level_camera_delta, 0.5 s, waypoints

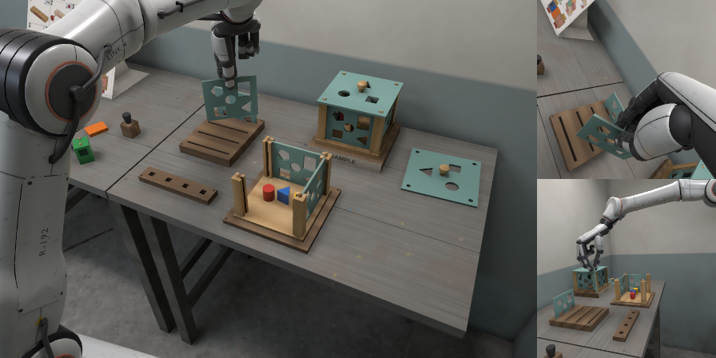R -109 485 901, -2 100 1, -16 -1 99, 0, tips 22 56 176, 34 75 179, 10 77 178, -14 59 81, -28 54 81. Base. Camera 711, -2 67 75, 100 3 0

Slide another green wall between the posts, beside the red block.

R530477414499435503500t504538482i495479491m498483491r500500500l501500500 B500500500
